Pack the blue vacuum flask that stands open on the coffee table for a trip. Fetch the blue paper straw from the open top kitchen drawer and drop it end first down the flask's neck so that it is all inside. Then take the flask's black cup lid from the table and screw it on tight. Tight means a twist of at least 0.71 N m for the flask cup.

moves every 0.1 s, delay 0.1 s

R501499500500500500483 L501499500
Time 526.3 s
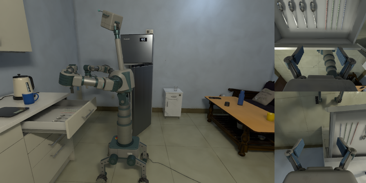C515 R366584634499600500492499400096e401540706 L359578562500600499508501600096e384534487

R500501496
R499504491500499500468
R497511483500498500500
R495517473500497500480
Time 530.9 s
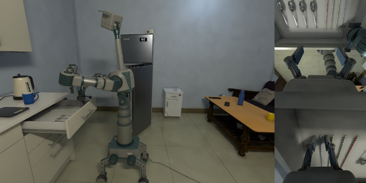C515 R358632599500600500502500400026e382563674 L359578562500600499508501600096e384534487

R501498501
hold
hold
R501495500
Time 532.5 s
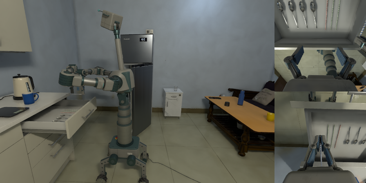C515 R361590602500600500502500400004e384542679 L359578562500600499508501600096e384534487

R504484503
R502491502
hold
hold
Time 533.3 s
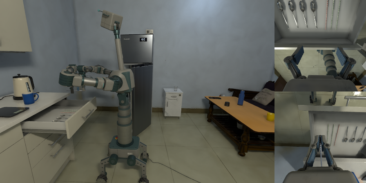C515 R363583603500600500503500400004e385538679 L360579562500600499507501600096e385534487

B482502521
B476502527
R503498499 B471503534
B466503540
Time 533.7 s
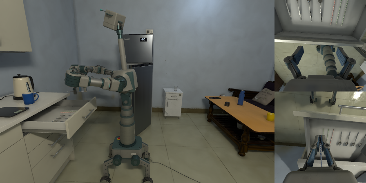C515 R371583594500600500510500400004e387538673 L371578552500600499500501600096e398534480

B462503545
B457504551
B453504556
B448504562
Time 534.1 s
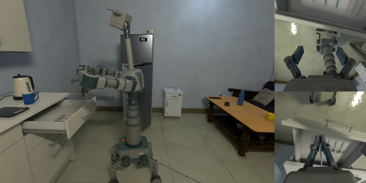C515 R389583577500600500524500403004e393538658 L394579536500600499486501599096e430534469

B444504566
B441504569
B438504573
B435504577
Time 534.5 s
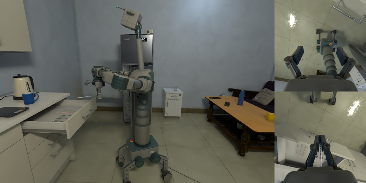C515 R418583558500600501543501410004e405538639 L432579519500600500466500594096e478534461

B433504579
B432504581
B431504582
B429503583
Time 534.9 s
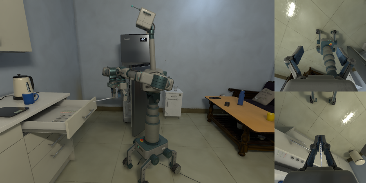C515 R457583543500600501564501423004e424538620 L479578509500600500444500583096e538534464

B428503585
B428504585
B430504583
B431504582
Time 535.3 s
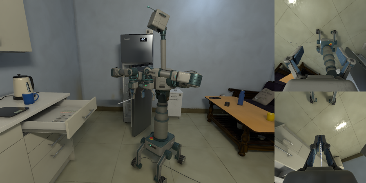C515 R500583540500600500581501442004e448538605 L531578512500600500425500566096e598534483

B432504581
B431504579
B434503577
B438503574
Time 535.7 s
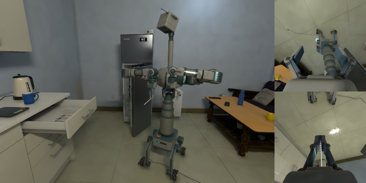C515 R541583546499600501593501463004e475539597 L577579526500600500411500546096e650534516

B441504571
B445504566
B448504562
B452504557
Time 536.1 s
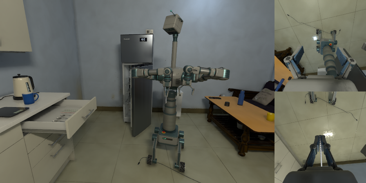C515 R574583559499600500599501483004e500539595 L614578548500600500403500526096e688534554

B456504552
B460503547
B466503541
B470503536
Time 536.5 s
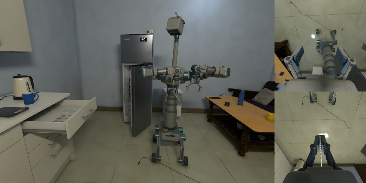C515 R596583573499600500600501499004e518538597 L637578568500600500401500511096e710534587

B476502529
B481502522
B487501516
B492501509
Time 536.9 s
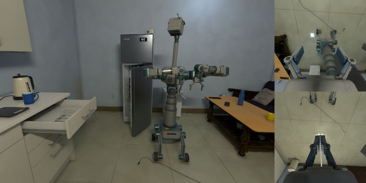C515 R607583582499600500600501507004e528539600 L648578580501600500400501503096e721534607

hold
hold
hold
hold
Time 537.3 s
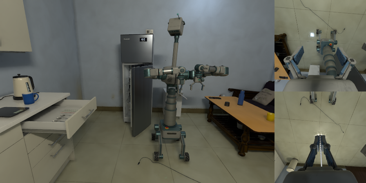C515 R608583583500600500600500508004e530538600 L649578582501600500400501502096e723534611

hold
B500501501
B501504504
B502509510
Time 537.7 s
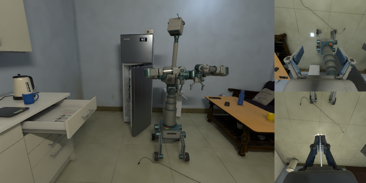C515 R608583583500600500600500508004e530538600 L649578582501600500400501502096e723534611

B502515517
B503521524
B504527531
B505532537
